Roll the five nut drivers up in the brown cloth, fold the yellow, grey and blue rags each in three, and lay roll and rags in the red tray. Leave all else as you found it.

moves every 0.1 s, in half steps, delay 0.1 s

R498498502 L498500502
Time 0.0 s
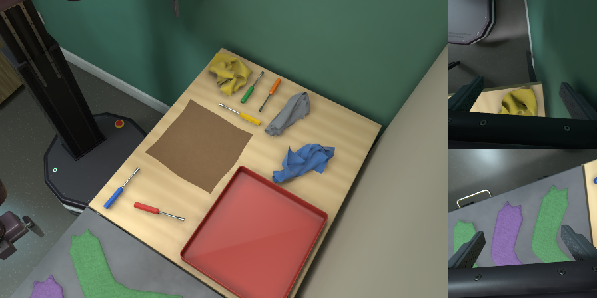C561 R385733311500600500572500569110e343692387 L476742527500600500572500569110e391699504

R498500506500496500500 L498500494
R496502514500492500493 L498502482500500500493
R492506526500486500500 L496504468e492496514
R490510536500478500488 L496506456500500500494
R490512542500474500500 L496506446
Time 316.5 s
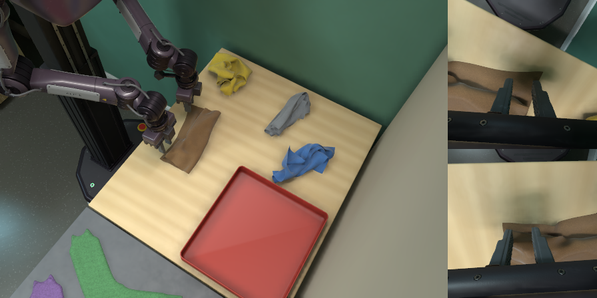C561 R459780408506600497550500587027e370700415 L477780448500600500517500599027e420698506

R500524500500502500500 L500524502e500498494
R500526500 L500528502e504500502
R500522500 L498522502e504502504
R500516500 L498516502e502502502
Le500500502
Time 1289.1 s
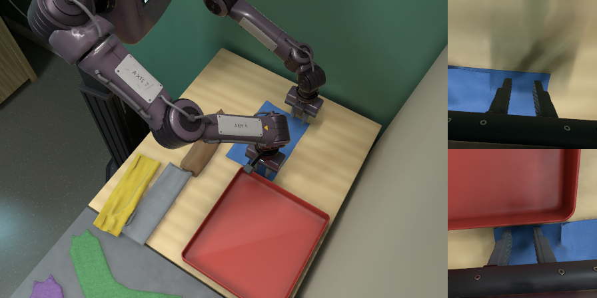C561 R538786388501600499416502554030e479675364 L571785438501600499584499446030e503697488

R516496488500502498497 L516500492498500498500
R512498488500502498497 L512500494498500498497
R510500494 L510502494
R508500494 L510502494500500500497
R506500492500502500500 L506502496500500500497
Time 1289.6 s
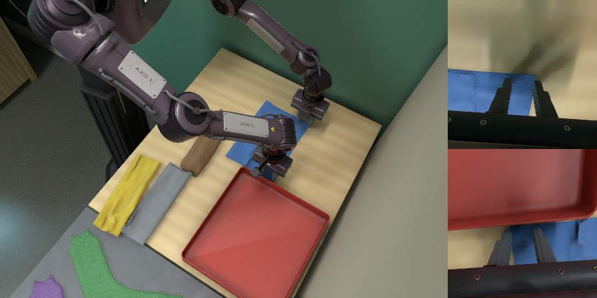C561 R542786386502600499417502555027e482674367 L576786435502600499584498446027e508694485

R504502496 L504502498
R502502500 L500502500
R498500498
hold
hold
hold
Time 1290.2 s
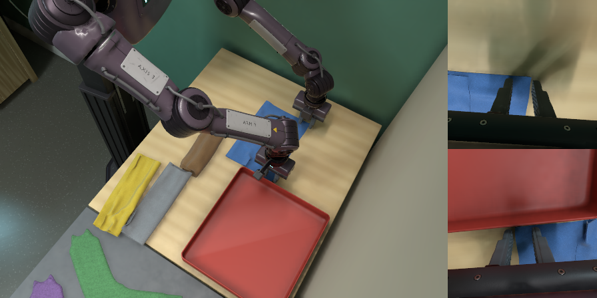C561 R544787385502600499417502556027e483674370 L577787435501600499584498446027e510693483

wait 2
R496500502 L498500500
R496502502
R496502500
R496502500500500500495 L496498502500500500495
R494504500 L494500504
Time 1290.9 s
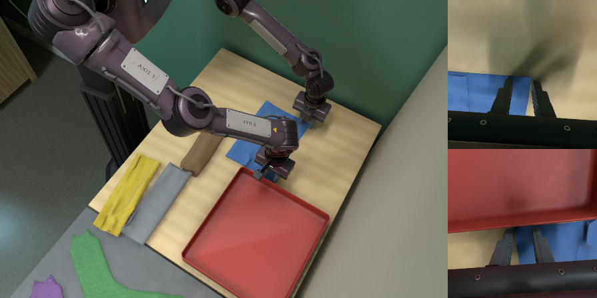C561 R544788385502600499417502556027e483674371 L577787435501600499584498446027e510692483

R492504502500500500490 L494500504500500500491
R490504504 L494500502
R490502504498502500491 L494500502500500500490
L494500504500500500495
R492502502500500498493 L494502504500500500491
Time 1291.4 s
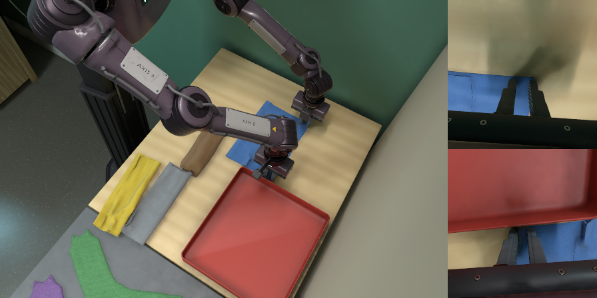C561 R543788386501600499418502557013e483675371 L576788435501600499584498446017e510693483

R488502504500500498493 L492502506500500500493
R488502504500500500495 L490502506
R488504504 L490502506500500500495
R490504504 L490502506
L492502504
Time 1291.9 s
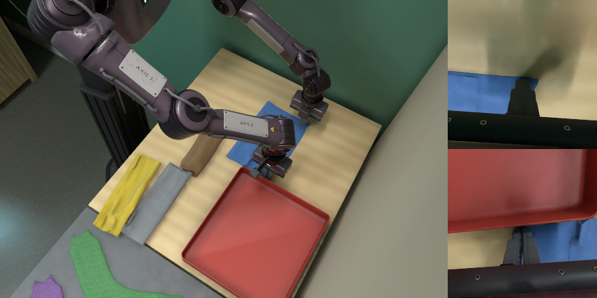C561 R542788386502600499418502557003e482675369 L575788436502600499584498446000e508694485

R492502502
L494504502
R492504500
hold
hold
hold
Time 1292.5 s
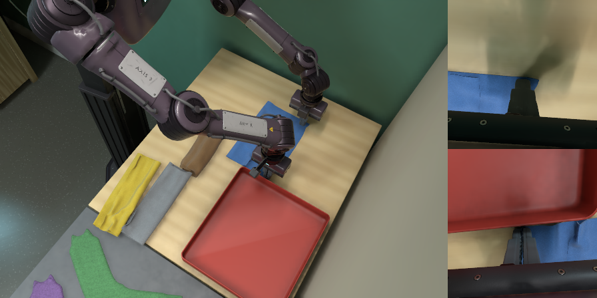C561 R542788387502600499418502557002e482675369 L575788436502600499584498446000e508694485

L496498502
L496496502502500502500
L496492500504500504500
L496488498506500506510
L500490498504500506508
L502496498502500504516
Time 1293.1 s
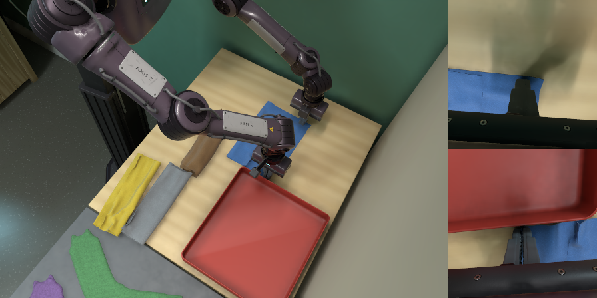C561 R542788387502600499418502557002e482675369 L574786436498600502584503446000e509693484

L502498498
L504496496500500498524
L504498496
L504498496500500500521
hold
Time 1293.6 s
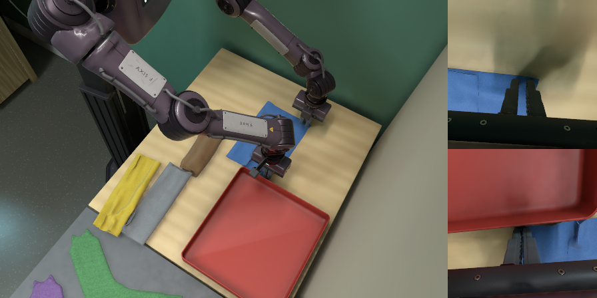C561 R542788387502600499418502557002e482675369 L576787436497600502584503446010e511691481

L500498498
L498502500
L498502500
L498502500
L498502500
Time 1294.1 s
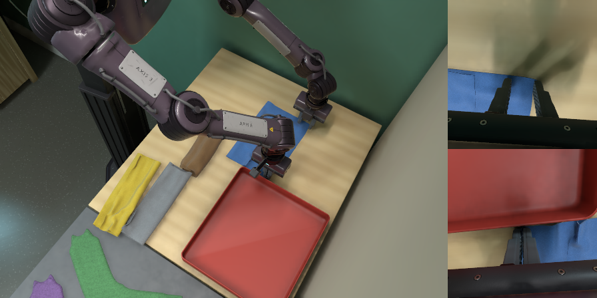C561 R542788387502600499418502557002e482675369 L577787435497600502584504446031e513690480

hold
hold
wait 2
L496496502
L496494502
L498492502
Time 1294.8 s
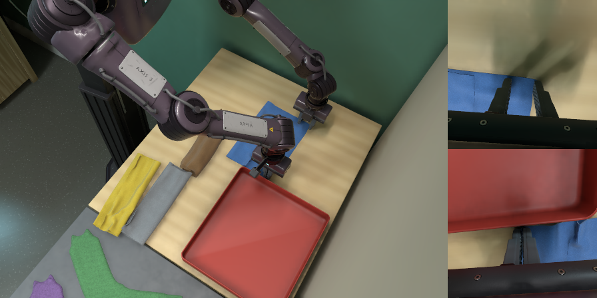C561 R542788387502600499418502557002e482675369 L577787435497600502584503446031e513690480

L498490500
L500492498
L502496498
L504498496498500500500
L504498496
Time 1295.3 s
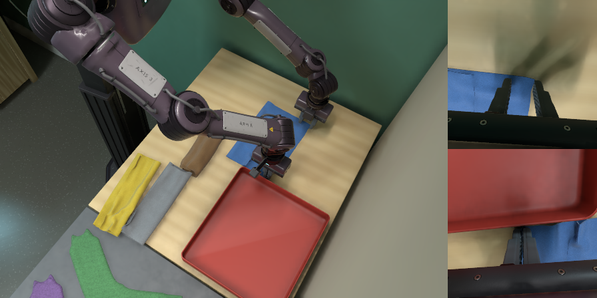C561 R542788387502600499418502557002e482675369 L577786435497600502584503446031e513690480

L500498498
L498500502
L498502502
hold
L496498500
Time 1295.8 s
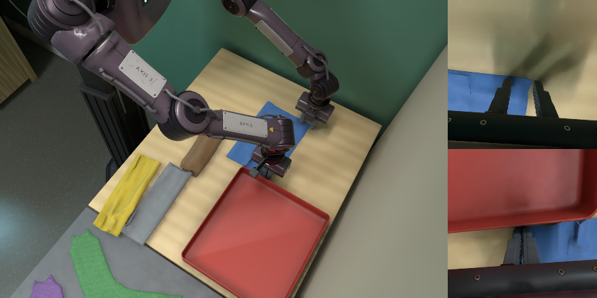C561 R542788387502600499418502557002e482675369 L578787434497600501584503446031e515688479

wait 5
L496496502
hold
hold
hold
L496498500
L496500500
hold
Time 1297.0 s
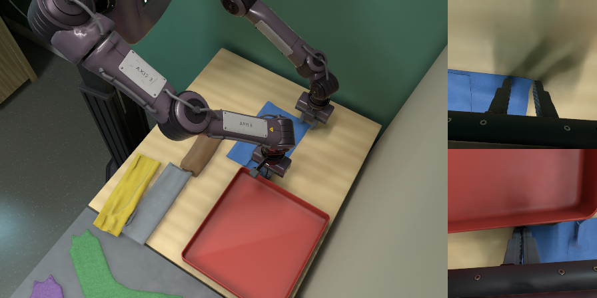C561 R542788387502600499418502557002e482675369 L578787434497600501584503446031e515688479

hold
L496498502500500500496
L494500504
L492500504500500500491
L492498504
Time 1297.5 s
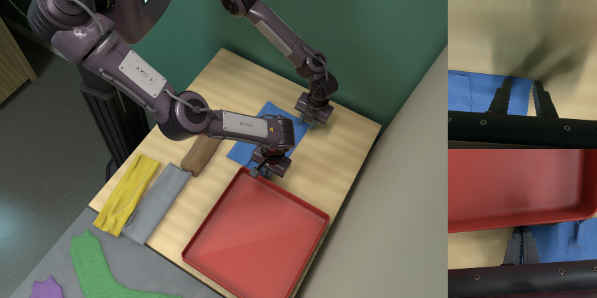C561 R542788387502600499418502557002e482675369 L578788435497600501584503446031e515688479

L492500504500500500487
L492500504
L492500504500500500495
L492502504
L492502504500500500494
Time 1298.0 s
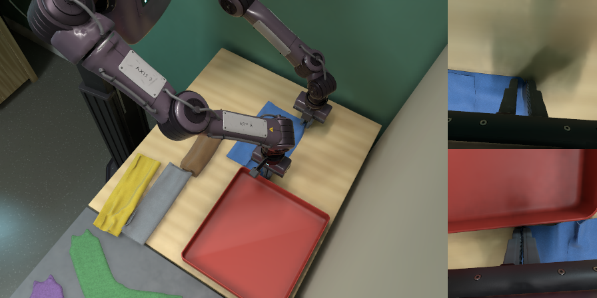C561 R542788387502600499418502557002e482675369 L577788435497600501584503446013e513690480

L490502506500500500494
L488502506
L488502506
L490502506
L492504504
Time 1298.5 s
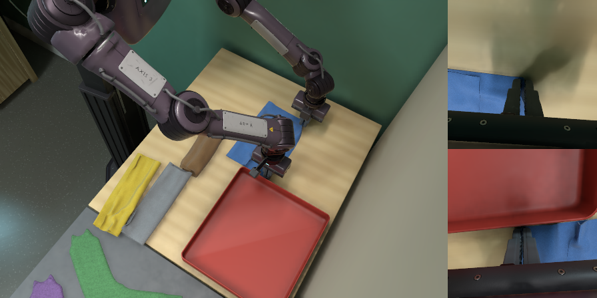C561 R542788387502600499418502557002e482675369 L575788436497600501584503446005e512691482

hold
hold
L494502502
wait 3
R494502500
hold
R494500500500498502500 L494500502500500498500
R494498500 L492496502
R494494502500498500500 L494494502
R494490500502498500500 L496490502498500498495
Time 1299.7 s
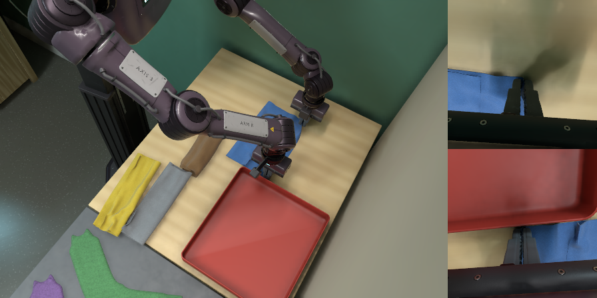C561 R541788387501600499417501556002e482675369 L575788436498600501584502446004e510693483

R496490500502496502500 L496488500
R496488502 L494490502500500498500
R496488502 L496488502
R496488500 L496488502
R494486502 L494486502
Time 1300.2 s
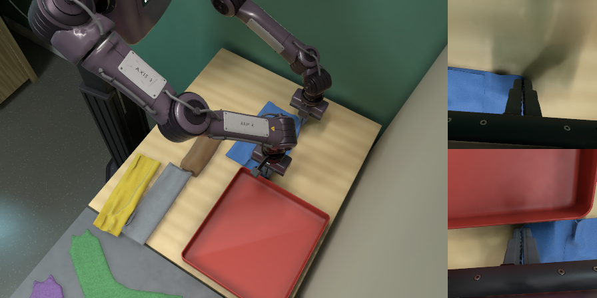C561 R541785387500600500416500554002e482674367 L574785437500600501584501446002e508694485

R492484504 L492486504
R490484504 L490484506
R490486504 L490486506
R492488504 L492490504
R494492504500498500500 L494492502
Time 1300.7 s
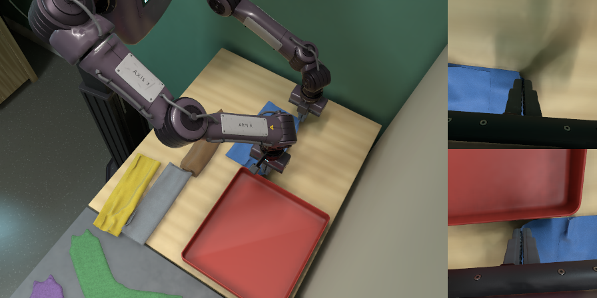C561 R539782388500600500416500554002e480673363 L573782438500600501584501446002e505696487

R496496500
hold
L498498500
hold
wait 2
R494492502 L494492502498500498500
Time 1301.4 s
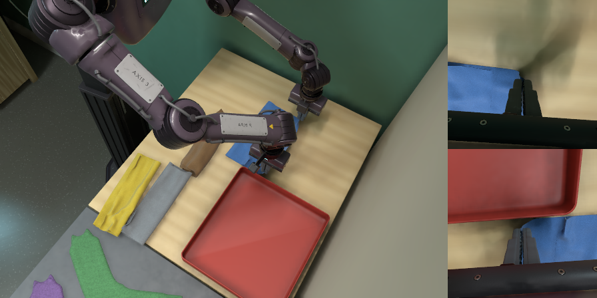C561 R539781388500600500415500553002e480673362 L572781438500600501584501446002e504696487

R492488504 L492486504
R490482506498500498500 L490482506498500498500
R488478510 L488478508498500496500
R484478510498502496500 L484476510498500496500
R482480512 L482478512496500498500
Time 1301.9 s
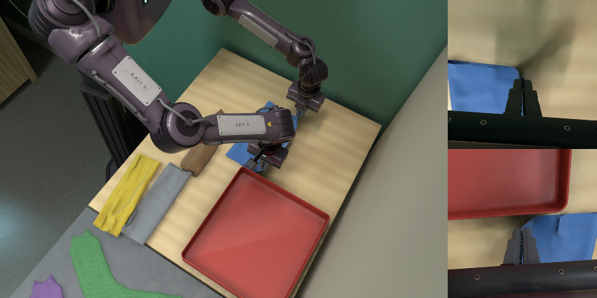C561 R537778389501600499415501553002e478673359 L571778439502600499584498446002e500699490

R480484512498500498500 L482482512496500496500
R480484514498500496500 L480484512498500496500
R476486514498500496500 L478486516498500496500
R476488516498500496500 L476488516498500496500
R474492514498500496500 L474492516498500496500
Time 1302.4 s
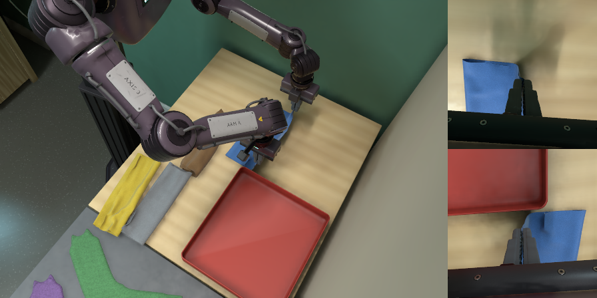C561 R532773393504600497416505554002e474673354 L566773442505600496584494446002e492701495

R474496516498500496500 L474494516496500496500
R476500516496500496500 L474498516496500496500
R476502516496500494500 L474502514496500496500
R476504514496500494500 L474506516498500494500
R476508514496500494500 L476510516498500494500
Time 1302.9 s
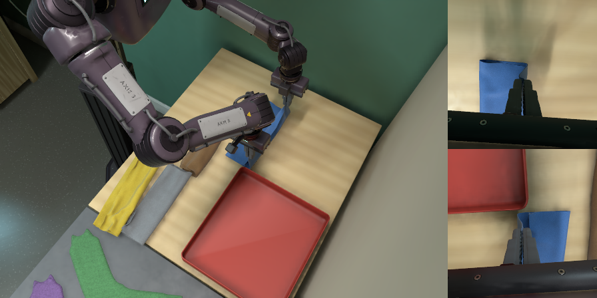C561 R526773397509599494416510554002e471674352 L559772446509599493584489447002e483703501

R478512514 L476512514496500496500
R478512512498500496500 L476514514496500496500
R480514510496500494500 L478516514496500494500
R480516512 L480518514
R484518512498500496500 L480520512498500496500
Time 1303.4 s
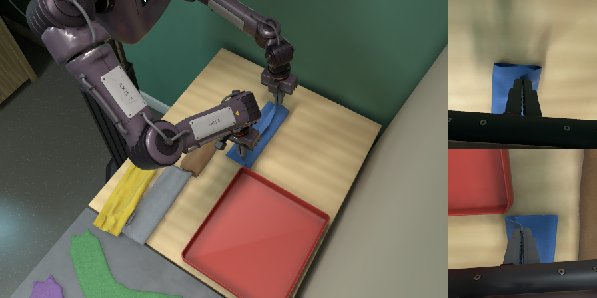C561 R520776400513599491417516553002e468677351 L553776450514599491583483447002e478703510

R486522510498500496500e500504504 L484522508498500496500
R484522508498500496500 L492520504498500496500
R486518508498500496500 L498518502498500496500
R488512506498498496500 L500516500
R490508506 L500510498498500498500
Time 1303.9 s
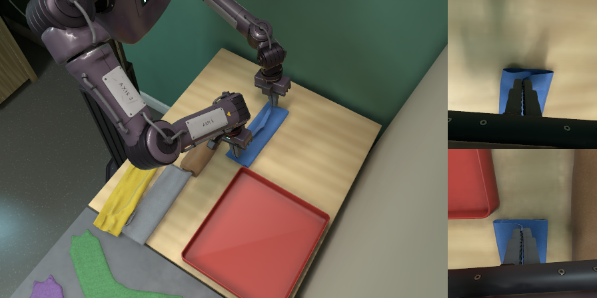C561 R517782403516598489418520553002e467679352 L550782452517598489583480447002e477702515

R494504502 L500504498
hold
hold
hold
hold
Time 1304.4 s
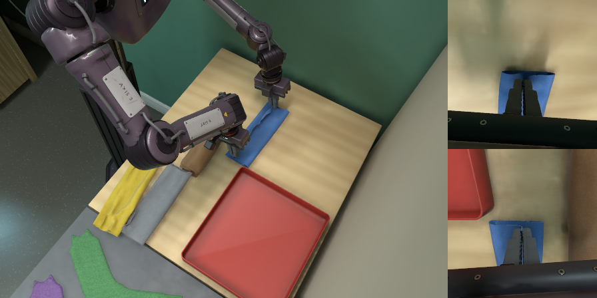C561 R516783403518598489417521552002e466679353 L550783452518598488582479448002e478701516

hold
L498498498
hold
hold
L498500500
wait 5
R496500502500500500510 L498498500500500500510
R494500502 L496498502
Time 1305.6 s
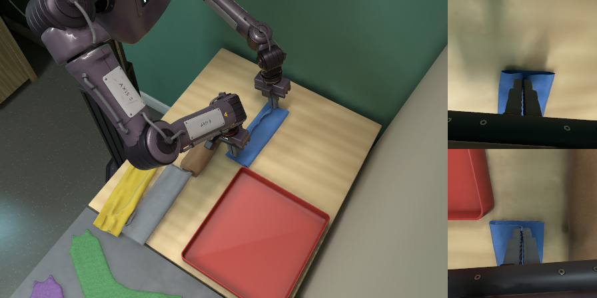C561 R516783403517598489417521552002e466679353 L550783451518598488582479448002e478701516

R492498504502502502500 L492498504502500502500
R492498504502502504514 L490500504504500504514
R492500504502500504500 L490500504504500504500
R490500504502500504508 L492498506504500504508
R490500506502500504500 L492498506502500504500
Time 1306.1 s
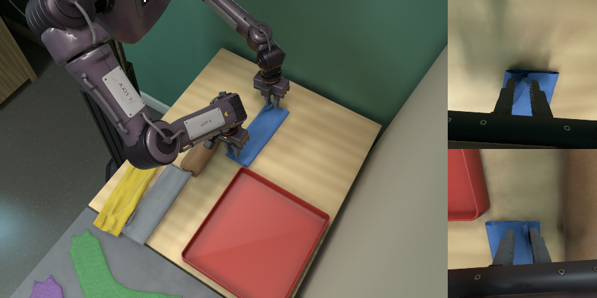C561 R514783404515598490417518553021e466680353 L549784452515598490583482447021e478702515

R490500506504500504503 L490498506502498504503
R492500504
R494500502 L494500502502500502500
R496500502500500502500
hold
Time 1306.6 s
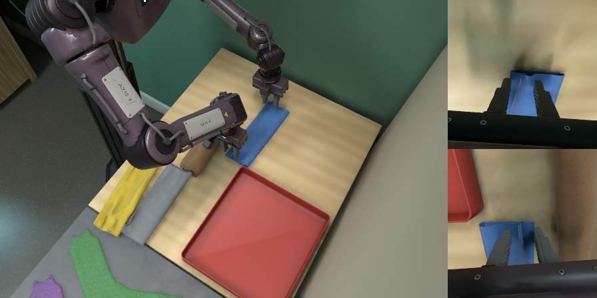C561 R512783405512599492417515554033e465680353 L547784454512599492584486447032e477702514

R498498500 L498498500
hold
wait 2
R498500500502500500500 L498500500502500502500
R498502500504500504500 L500502500502500504500
R498504500504500506500 L500502498504500506500
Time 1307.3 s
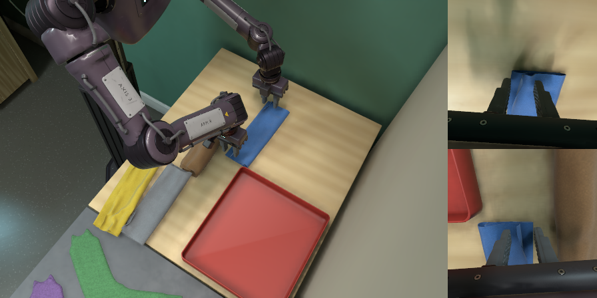C561 R512783405511599493417513554033e466680353 L547784454511599493584487447032e477702513

R498506500506498508500 L500504498506500510500
R496506500508498510500 L500504500508500512500
R498504500508500512500 L500502500508500510500
R498502502506500510500 L498502500506500508500
R496500502504500506496 L496502500504500506496
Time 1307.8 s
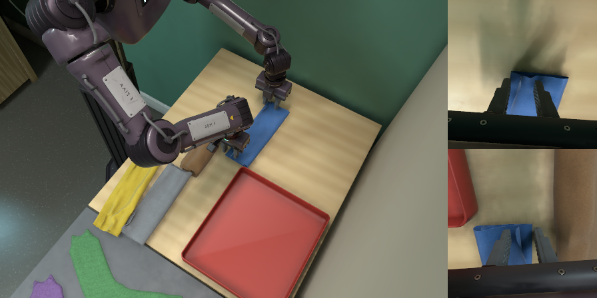C561 R512785405502600499416503554033e467680355 L548785453503600499585497447032e480703507

R492500502502500504500 L494500502502500504500
R492502502502500502493 L492498504502500504493
R492500504502500502500 L490498506
R492500504500500502490 L490498506502500502490
R492500506500500502500 L490500506
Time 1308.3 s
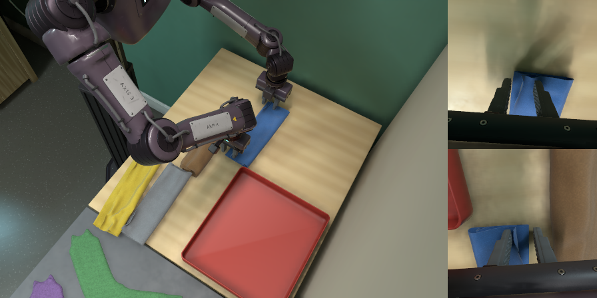C561 R511786406498600501415498553025e467681356 L546785454498600501585502447025e481703504

R492500506502500502497 L492500506500500502497
R492498504 L490498506
R492498504500500500497 L488498506502500502497
R490498504500500500500 L488500506
R492498504 L490498506
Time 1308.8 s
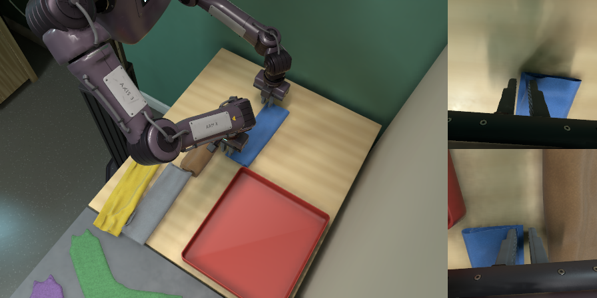C561 R509786407497600502416496554017e467681356 L544785455496600502584504447016e479703505

R494500502500500502500 L492498504
R494498502 L494496504
R496492502 L496494504
R498486500500500498497 L496488502500500500497
R500480498 L496480500
